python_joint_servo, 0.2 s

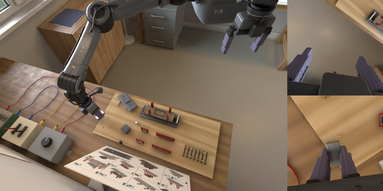R joints 77 75 -110 55 -62 27 117, 378 -667 861, 5 21 -98, 67 72 19, 23. L joints 141 4 -104 113 -57 42 -154, 316 -55 1201, 0 0 -100, 0 -100 0, 94. Torso joints 619. Base. Camera 773 -367 1611, -56 -7 -83, 1 100 -9
right.servo_j([1.353, 1.305, -1.921, 0.967, -1.075, 0.478, 2.044])
right.gripper.move(0.023)
left.servo_j([2.459, 0.064, -1.812, 1.978, -0.999, 0.736, -2.687])
left.gripper.move(0.094)
torso.move(0.619)
base.move(0.000, 0.000, 0.000)

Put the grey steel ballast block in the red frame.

right.servo_j([1.415, 1.360, -1.906, 1.125, -1.125, 0.384, 1.949])
right.gripper.move(0.000)
